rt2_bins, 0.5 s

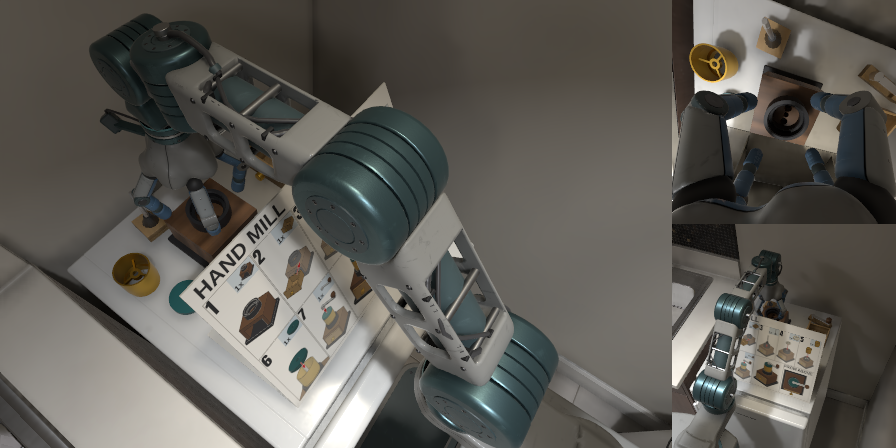R 696 -22 138, 0 0 -100, -47 -88 0, 99, tips 0 -59 157, 59 0 158, 0 59 158, -59 0 158. Base. Camera 335 161 696, 25 -42 -87, -82 -57 5

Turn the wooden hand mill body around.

0 128 125 99 128 128 128 145 128 135 127 118 128 126 128 118 126 138 128 126 128 128 128
